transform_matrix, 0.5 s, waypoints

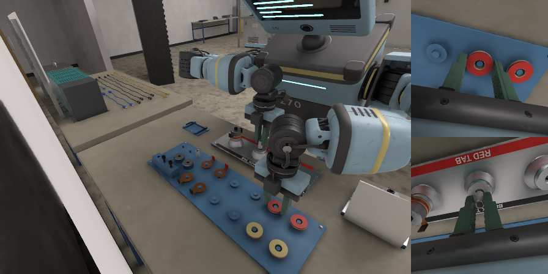R 377 -9 956, 0 0 -100, 2 100 0, 13. L 538 145 908, -1 0 -100, 1 100 0, 37. Base. Camera 882 293 1347, -55 -64 -54, -72 69 -7
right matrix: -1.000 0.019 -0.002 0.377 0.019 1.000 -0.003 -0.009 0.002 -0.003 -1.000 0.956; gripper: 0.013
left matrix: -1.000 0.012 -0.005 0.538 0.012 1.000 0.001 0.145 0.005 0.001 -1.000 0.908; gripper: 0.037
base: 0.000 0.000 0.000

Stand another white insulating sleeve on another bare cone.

right matrix: -1.000 0.018 -0.002 0.377 0.018 1.000 -0.003 -0.009 0.002 -0.003 -1.000 0.949; gripper: 0.009
left matrix: -1.000 0.013 -0.005 0.538 0.013 1.000 0.006 0.145 0.005 0.006 -1.000 0.908; gripper: 0.032
